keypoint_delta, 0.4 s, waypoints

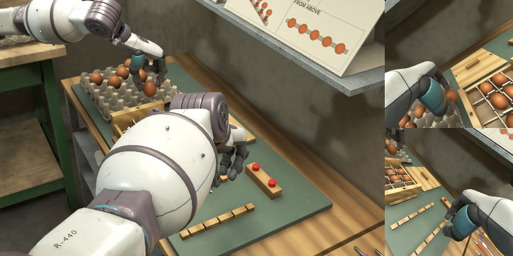R 77 626 702, 0 100 0, 62 0 78, 19, tips 21 38 153, 30 78 155, 6 77 155. L -116 654 1143, 0 100 0, -88 0 -48, 20, tips 22 -30 153, 23 -85 154, 9 -55 79. Base. Camera 801, 1 58 81, 100 -2 0

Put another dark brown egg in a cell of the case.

R500500500497500496502500503i500500500 L581500353514500506487500492t501490498i501510498m500500500 B500500500
